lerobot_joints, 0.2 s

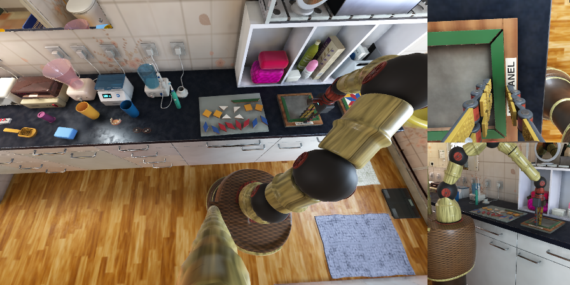R joints 33 21 31 83 0 44 47, 539 -330 44, 0 0 -100, -99 -16 0, 25. Torso joints 247. Camera 34 192 813, 36 3 -93, 9 -100 0
{"j1.pos": 33.2, "j2.pos": 20.9, "j3.pos": 31.3, "j4.pos": 83.3, "j5.pos": 0.4, "j6.pos": 44.2, "j7.pos": 47.4, "grip.pos": 19, "t1.pos": 246.9}

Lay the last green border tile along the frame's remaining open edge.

{"j1.pos": 31.6, "j2.pos": 19.5, "j3.pos": 31.1, "j4.pos": 84.2, "j5.pos": 0.4, "j6.pos": 45.1, "j7.pos": 49.0, "grip.pos": 23, "t1.pos": 246.9}
